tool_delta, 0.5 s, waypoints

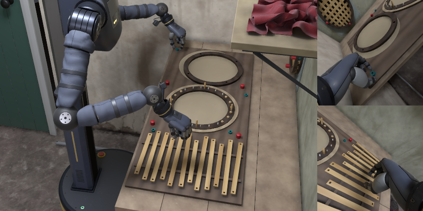R 76 1146 1210, 0 100 0, 98 0 -20, 13, tips 15 27 124, 15 66 125, 6 43 75, -10 40 66, -22 39 60. L 93 1252 2035, 0 100 0, -89 0 45, 14, tips 15 -27 125, 15 -67 125, 6 -44 75, -10 -40 66, -21 -39 60. Base. Camera 1285, 0 63 77, 100 1 0

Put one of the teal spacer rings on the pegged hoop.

R499501500500500500501t500500500i500501500m500500500r500500500l501500499 L500500508500500501500t500500500i499499500m500500500r500500499l500500500 B500500500
